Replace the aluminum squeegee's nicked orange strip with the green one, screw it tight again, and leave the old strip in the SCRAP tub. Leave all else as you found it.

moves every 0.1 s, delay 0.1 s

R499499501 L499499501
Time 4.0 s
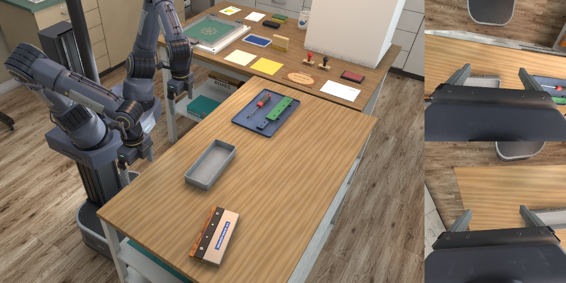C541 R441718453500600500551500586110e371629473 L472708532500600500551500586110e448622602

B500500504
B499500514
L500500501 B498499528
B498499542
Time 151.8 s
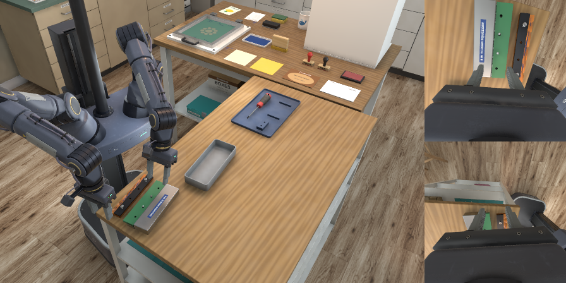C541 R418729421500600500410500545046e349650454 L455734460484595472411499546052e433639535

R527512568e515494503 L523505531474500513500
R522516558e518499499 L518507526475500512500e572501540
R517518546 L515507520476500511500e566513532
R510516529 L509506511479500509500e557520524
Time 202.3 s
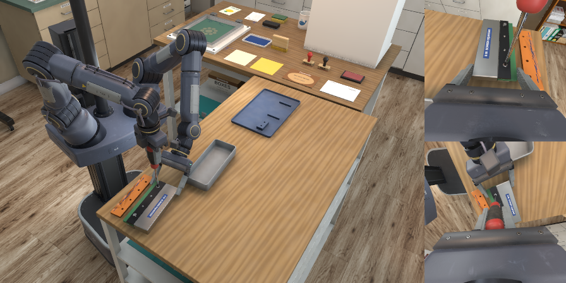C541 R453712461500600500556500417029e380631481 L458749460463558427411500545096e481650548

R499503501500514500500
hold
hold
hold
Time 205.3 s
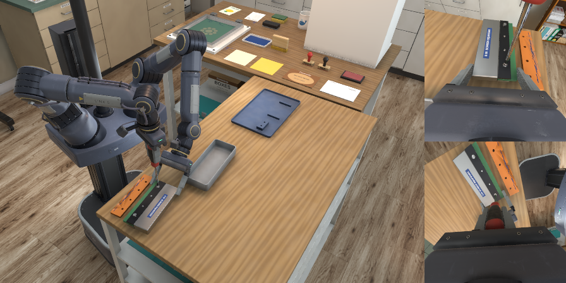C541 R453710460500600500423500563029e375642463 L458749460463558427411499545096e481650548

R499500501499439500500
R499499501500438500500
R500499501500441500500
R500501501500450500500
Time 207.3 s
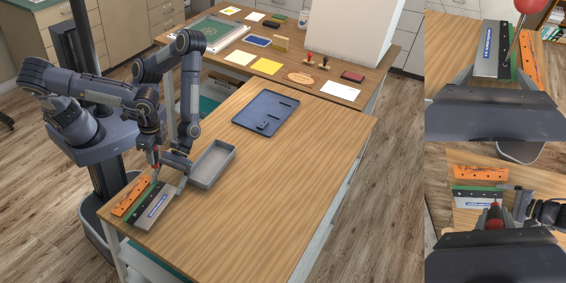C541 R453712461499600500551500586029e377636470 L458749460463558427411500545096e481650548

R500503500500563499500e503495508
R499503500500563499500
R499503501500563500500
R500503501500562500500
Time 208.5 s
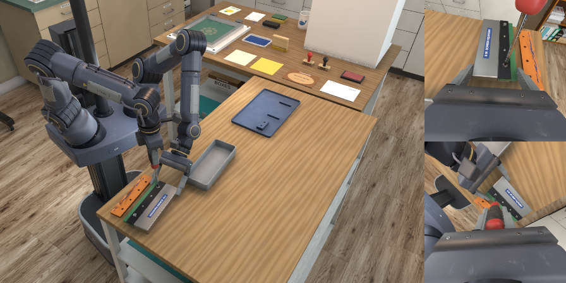C541 R453712461500600500538500407029e381631481 L458749460463558427411500545096e481650548

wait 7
R499499501
R499496501501498500500
R499494501501486500500
R499494501500471500500
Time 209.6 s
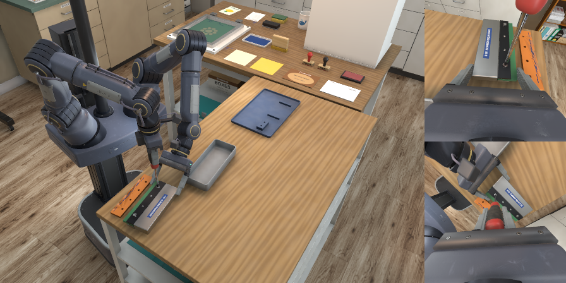C541 R453712461500600501538501408029e380630481 L458749460463558427411500545096e481650548

R500496500499455500500
R499498501500445500500
R499499501500440500500
R499500501500440500500e497507487
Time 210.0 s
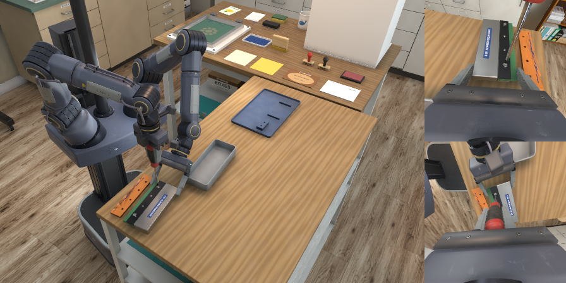C541 R453710461499600501583501444029e379631479 L458749460463558427411500545096e481650548

R500500501500439500500
R499500500500439500500
R499499500499438500500
R499499501499438500500
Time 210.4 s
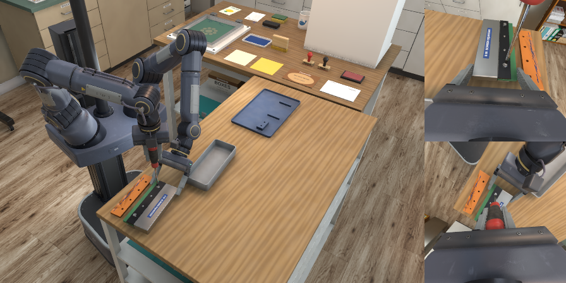C541 R453710460499600500593501537029e377634474 L458749460463558427411500545096e481650548

R500499502500440500500
R500499501500439500500e497509486
R500499500500438500500
R499499501500439500500
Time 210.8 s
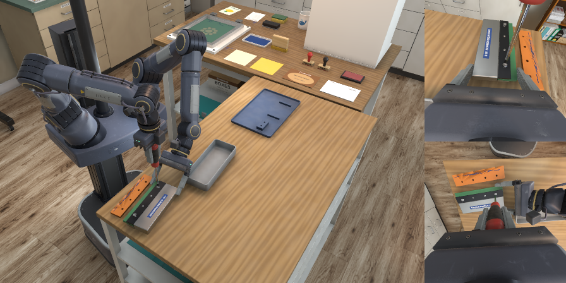C541 R453710461500600499531501595029e376637469 L458749460463558427411500545096e481650548

R500500501500442499500
R499501501500447499500
R499504501500467500500
R499506501499491500500
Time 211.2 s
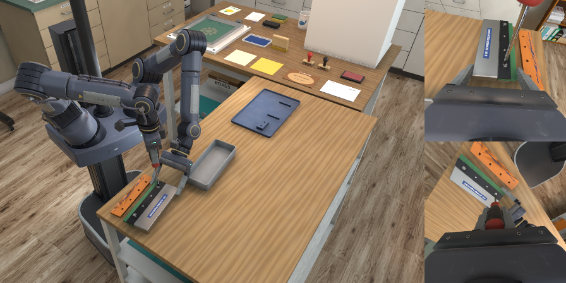C541 R453710460501600499461501592029e375639466 L458749460463558427411500545096e481650548

R500506501500519500500
R500506501500541500500
R500506501500555500500e505496506
R499506501500560500500
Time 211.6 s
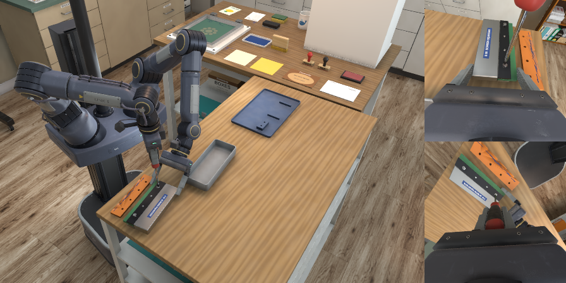C541 R453711461500600499477501597029e375639467 L458749460463558427411500545096e481650548

R499506500501563500500
R499506500501563500500
R499506501500562500500
R499506501500561500500
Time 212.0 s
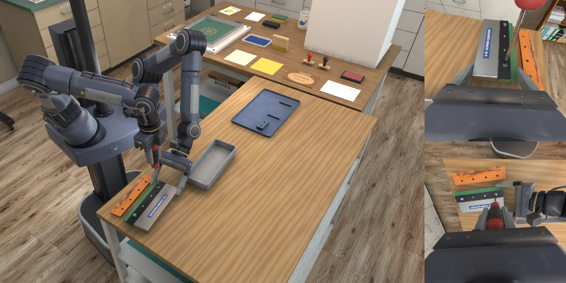C541 R453711460499600499566501575029e378635472 L458749460463558427411500545096e482650547

R499506501500554500500
R499505500500541500500e503499503
R499504500499525500500
R499504500500511500500
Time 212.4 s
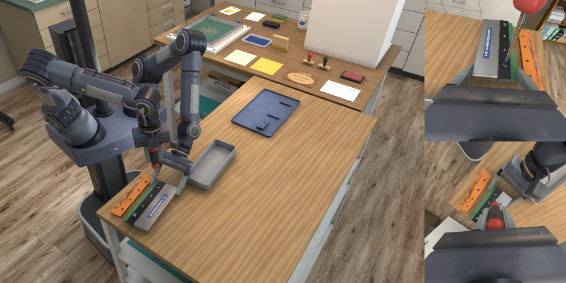C541 R453712461499600500598501518029e379634474 L458749460463558427411500545096e481650548

hold
hold
hold
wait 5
R498503500500520500500
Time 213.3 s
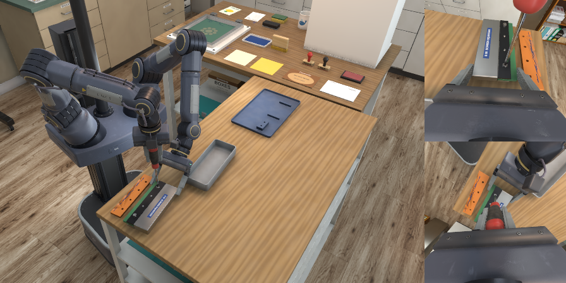C541 R453712461499600500599501514029e379634475 L458749460463558427411500545096e481650548

R498503500500540500500
R499503501500554500500
R499503501500558501500
R499503501500552501500
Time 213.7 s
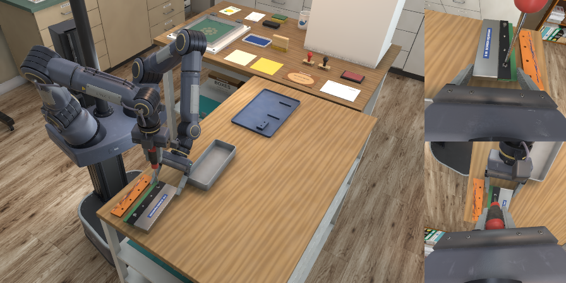C541 R453712461500600501591501460029e380632478 L458749460463558427411500545096e481650548

R499503501500542500500
R499503501500525500500
hold
hold
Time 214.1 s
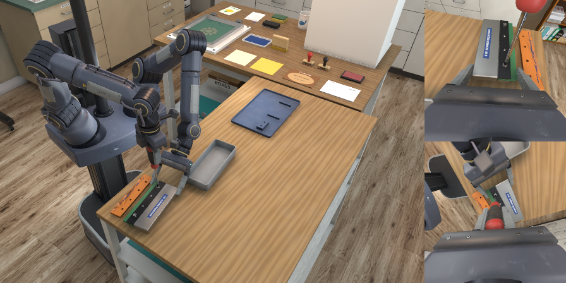C541 R453712461500600501562501422029e380631480 L458749460463558427411500545096e481650548

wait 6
R499500501
R499496501500498500500
R499494501500486500500
R499494501500471500500
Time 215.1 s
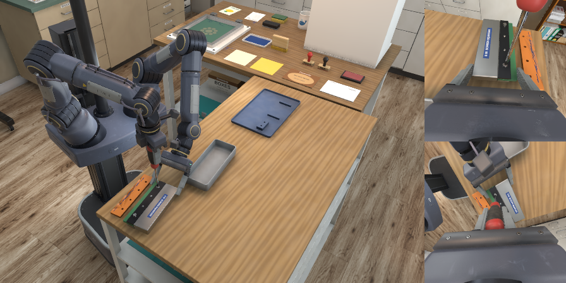C541 R453711461499600501564501423029e380631481 L458749460463558427411500545096e481650548

R499496501500455500500e497505489
R499498501500444500500
R499499500500440500500
R499500501500439500500
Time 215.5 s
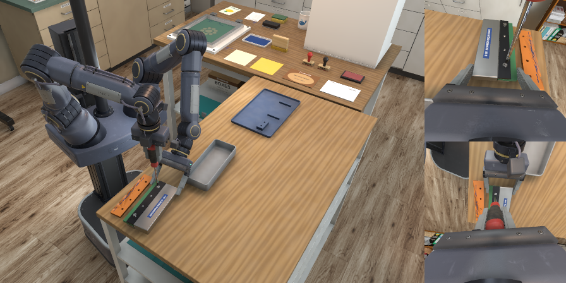C541 R453710461499600500598501479029e379632477 L458749460463558427411500545096e482650548

R499499501500439500500
R499500501500442500500
R500502500500455500500
R500505501500473500500
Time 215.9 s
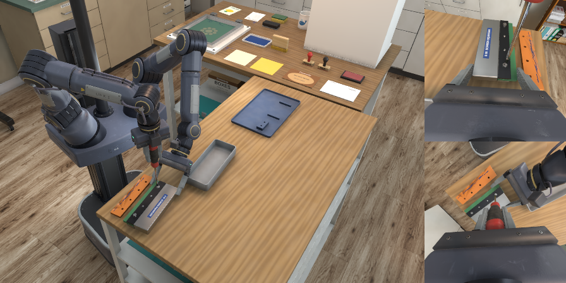C541 R453710461499600500581501559029e378634474 L458749460463558427411500545096e482650548

R500505501499499499500
R499504501499521499500e502501500
R499505501500542500500
R499505501501555500500
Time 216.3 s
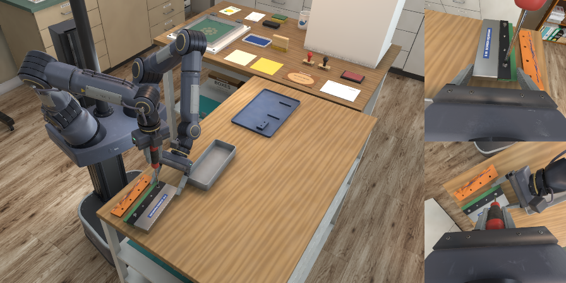C541 R453711461499600499589501546029e378634473 L458749460463558427411500545096e481650548

R499504501500562500500
R499502500500560501500
R499502500500545501500
R499502501500525500500
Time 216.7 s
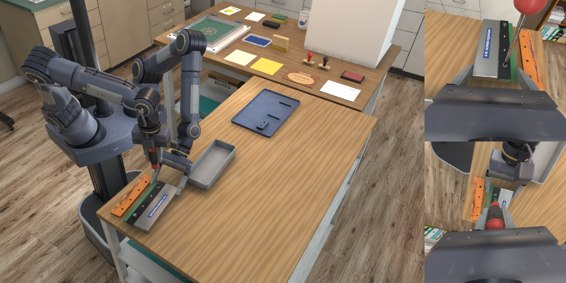C541 R453712461499600501596501472029e380633477 L458749460463558427411500545096e481650548

R498502501500512500500
hold
hold
hold
hold
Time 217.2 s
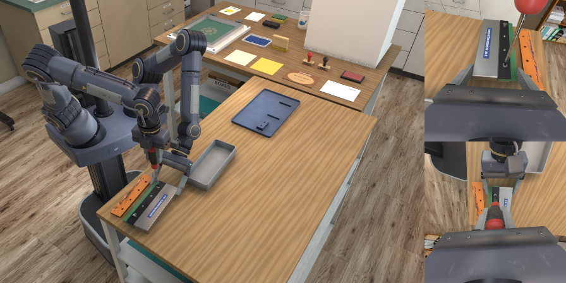C541 R453712461500600501593501464029e379632478 L458749460463558427411500545096e481650548

R499502501500520501500
R499503501500537501500
R499503501500540501500e503499503
R499503501500534500500
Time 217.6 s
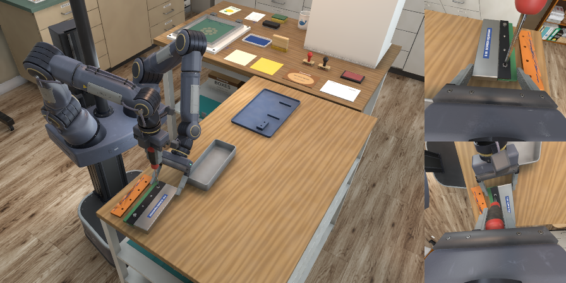C541 R453712461499600501574501433029e380631479 L458749460463558427411500545096e481650548

R499503501500521500500
R499503501500510500500
hold
hold
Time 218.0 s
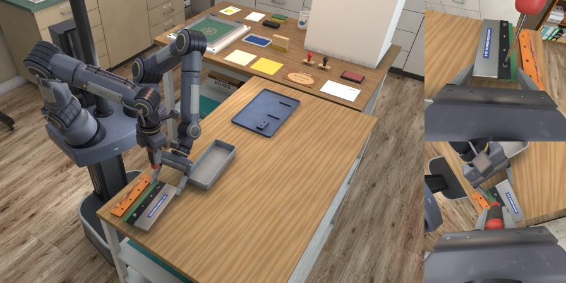C541 R453712461499600500562501421029e380631480 L458749460463558427411500546096e481650547

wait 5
R499503501501496500500
R499502501501491500500
R499500501500492500500
R499498501500496500500
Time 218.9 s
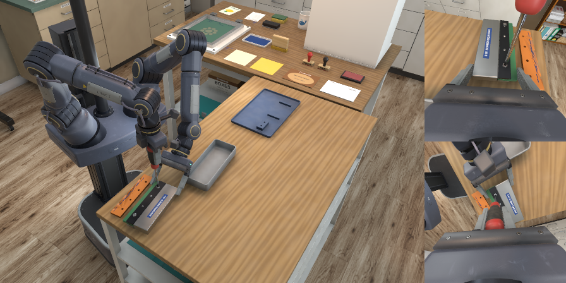C541 R453712461499600501566501425029e380631480 L458749460463558427411500545096e481650548

R498495501500490500500
R498492500500480500500
R497491497500463499500
R495492493500449499500
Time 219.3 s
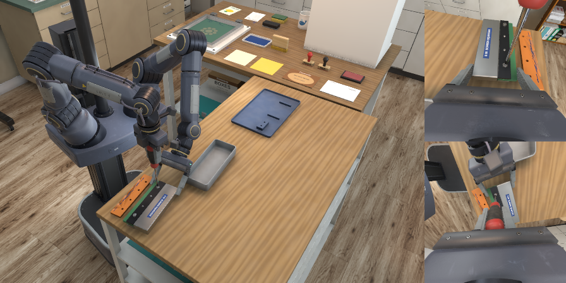C541 R453711461499600501578501437029e379631479 L458749460463558427411500545096e481650548

R493494487500441499500
R492494484500440499500
R491495483500440500500
R491496483500439499500e491509484
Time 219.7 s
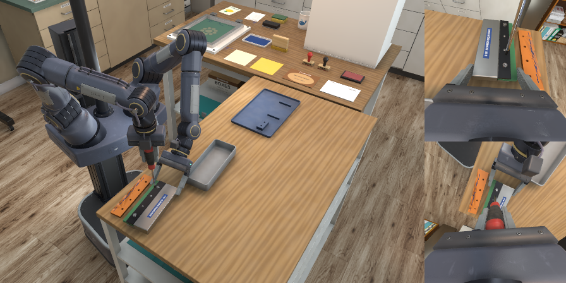C541 R450708455500600501598500520029e375633474 L458749460463558427411500545096e482650548

R490497482500439499500e491510483
R491497482500440499500
R492497483499439499500
R492498484499440499500
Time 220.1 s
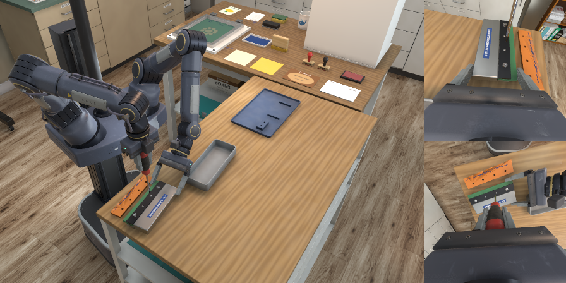C541 R447707448500600501557499582029e372636469 L458749460463558427411500545096e482650548

R491498483499439499500
R491499484499440500500
R491499484499440500500e493512485
R492499484500439499500
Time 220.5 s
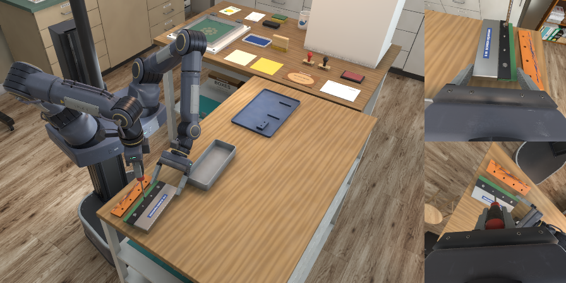C541 R443706440500600501464500593029e368640463 L458749460463558427411500545096e482650548

R491500484500440499500
R491500485499441499500
R491501486499440499500
R492502487499440499500
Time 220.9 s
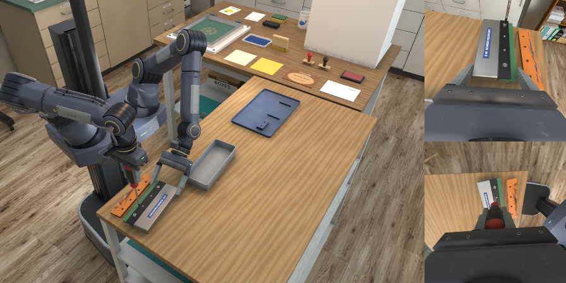C541 R439707433501600501406500534029e364645458 L458749460463558427411500545096e482650548

R494504491499440499500e494515487
R496504496499445499500
R498502500499465499500
R499500501500484500500
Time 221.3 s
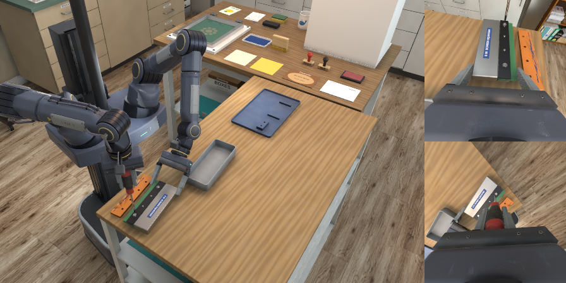C541 R437708429501600501410502457029e362649455 L458749460463558427411500545096e481650548

hold
R500499501500499500500
hold
hold
hold
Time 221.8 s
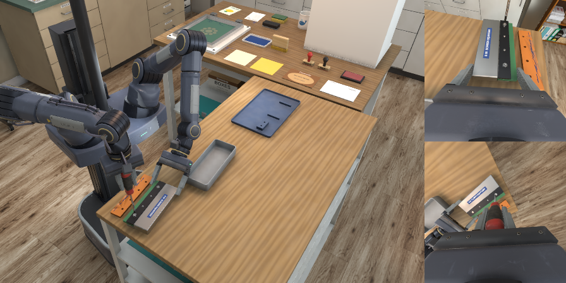C541 R437708429501600501413502450029e362649454 L458749460463558427411500545096e481650548

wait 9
R499499501
R499501501499500501500
R499504502
R500506502500501501500
R499507501500506500500
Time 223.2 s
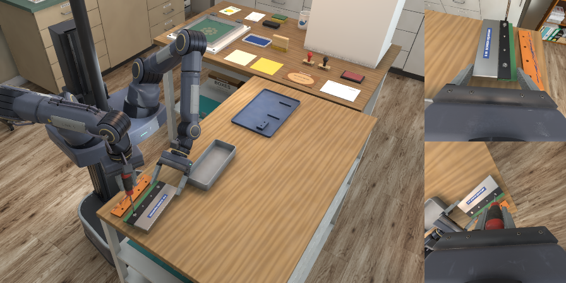C541 R437710429500600500413500450029e362649454 L458749460463558427411500545096e481650548

R500504501500525500500
R499503502500545500500
R500502502500556500500
R500502501501560500500e504494506
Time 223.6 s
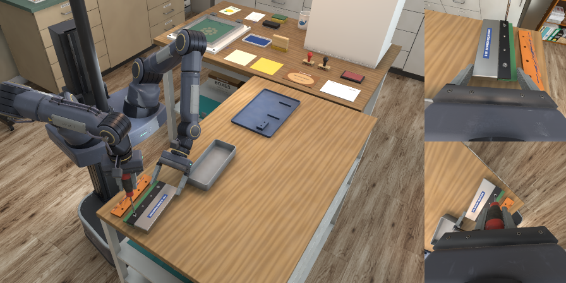C541 R437711429500600500400500491029e363648456 L458749460463558427411500545096e482650548

R500502501501562500500
R500502501500563500500
R500502502500562500500
R500502501500562499500e504494506
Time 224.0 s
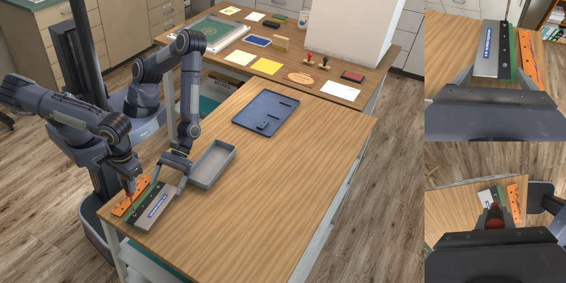C541 R437711429500600500429500570029e365644459 L458749460463558427411500545096e482650548

R500502501500562499500
R500502501500561499500
R500502501500562500500
R500502501500562500500
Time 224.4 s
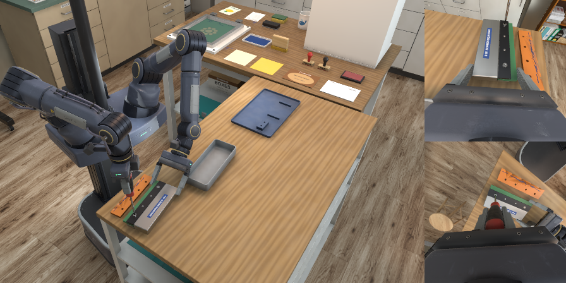C541 R437711429500600500507500600029e366641462 L458749460463558427411500545096e482650548

R500502501500563500500
R500502501500562499500
R500502500500561500500e505496505
R500502500500562500500
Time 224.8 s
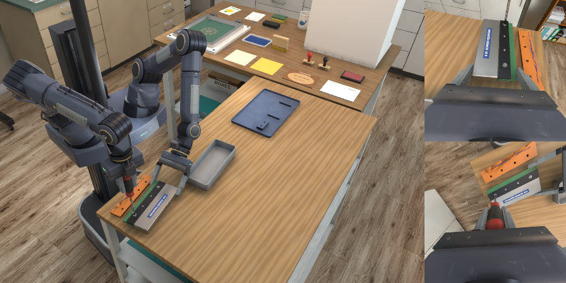C541 R437711429500600500587500549029e369638467 L458749460463558427411500545096e482650548

R499502501499563500500
R499502501499562500500
R499502501500562500500
R499502500500562500500e506498505
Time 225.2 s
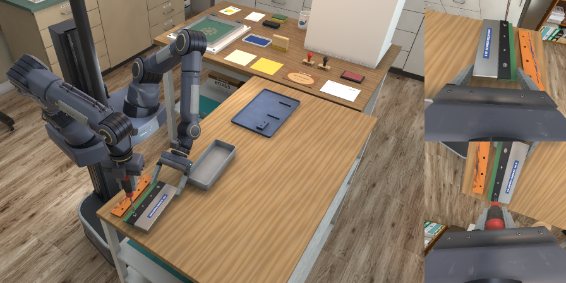C541 R437711429500600500597500474029e371636469 L458749460463558427411500545096e482650548

R499502501500562500500
R499502501500562500500
R500502501500556501500
R500502501500548501500
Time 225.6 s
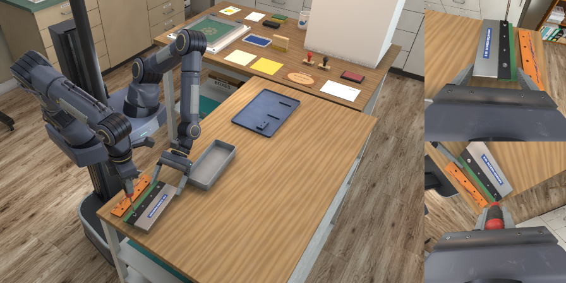C541 R437711429500600500534500406029e374634473 L458749460463558427411500545096e482650548

R499502501500530500500
R499502501500513500500
hold
hold
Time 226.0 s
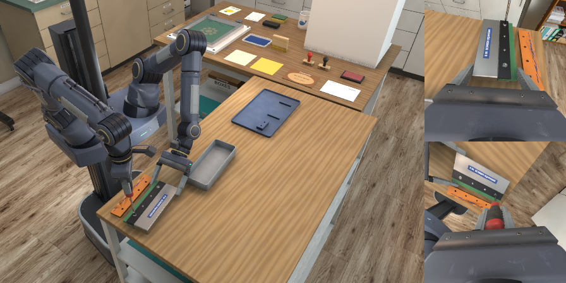C541 R437711429500600500508500400029e375633474 L458749460463558427411500545096e482650548

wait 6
R499499501
R499496501500498500500
R499494501500485500500
R499493501500470500500
R500495501500456500500
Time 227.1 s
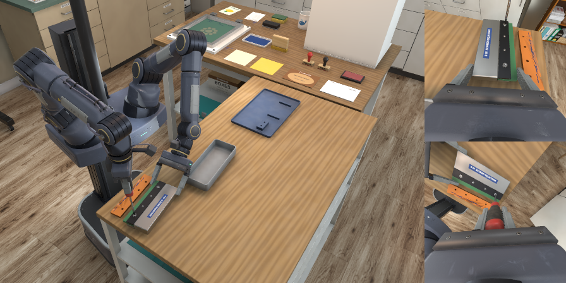C541 R437710429500600501516501401029e375633474 L458749460463558427411500545096e482650548

R499498501499446500500e494505491
R499499501499440500500
R499499501500438500500
R500499501500439500500
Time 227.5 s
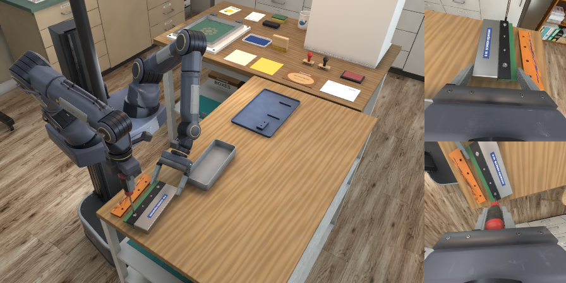C541 R437709429500600500584500446029e372635471 L458749460463558427411500545096e482650548

R500499501500439500500
R499499502500439500500
R500499501500439500500
R500500501500439500500e494508489
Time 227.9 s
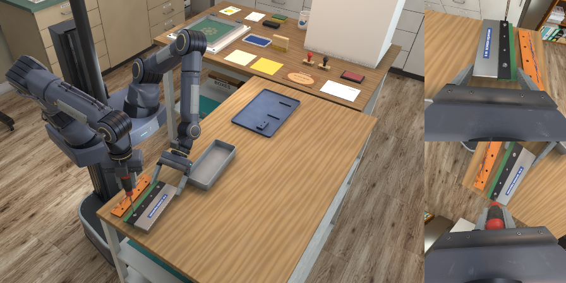C541 R437709429500600500596500529029e370637468 L458749460463558427411500545096e482650548

R500499501500439500500
R499499502500439500500
R500499501499439500500
R500499501499438500500
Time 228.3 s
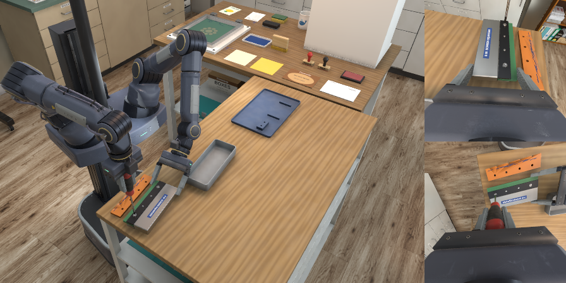C541 R437709429500600500539500592029e367639464 L458749460463558427411500545096e482650548

R499499501500439500500
R499499502500439500500e495510489
R500499501500438500500
R500499501500439500500
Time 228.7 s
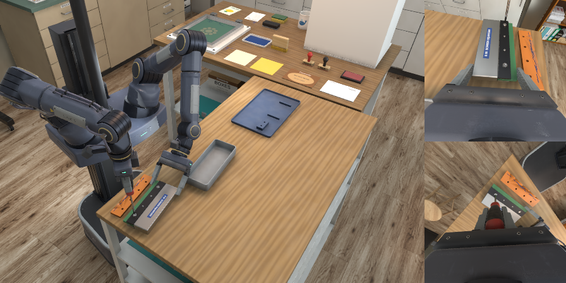C541 R437709429500600500455501589029e365643461 L458749460463558427411500545096e482650548

R500499501500439500500
R499499502500439500500
R499499502500441499500
R499501501500451499500e497510490
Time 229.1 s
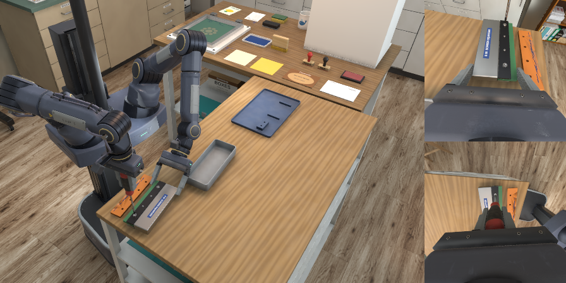C541 R437709429500600500403500523029e363646458 L458749460463558427411500545096e481650548

R500504501500465500500
R500506501500488500500
R500505501499510500500
R500503502500534500500
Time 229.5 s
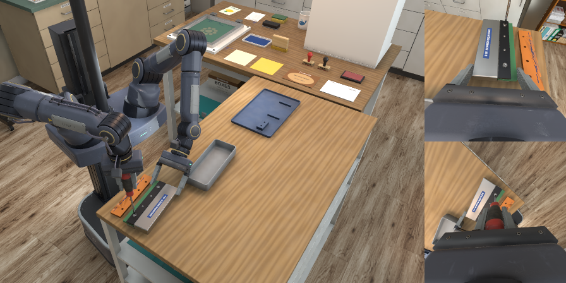C541 R437711429500600500401500486029e363648456 L458749460463558427411500545096e482650548

R500502502500551500500
R500502501500559500500
R500502501500561500500e504494506
R500502501500562499500
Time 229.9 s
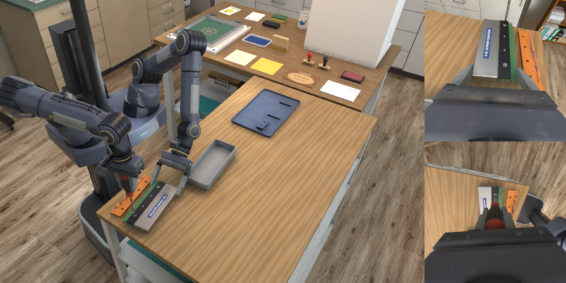C541 R437711429500600500410500544029e364645459 L458749460463558427411500545096e482650548

R500502501500562499500
R500502501500562499500
R500502501500562500500
R500502501500563500500
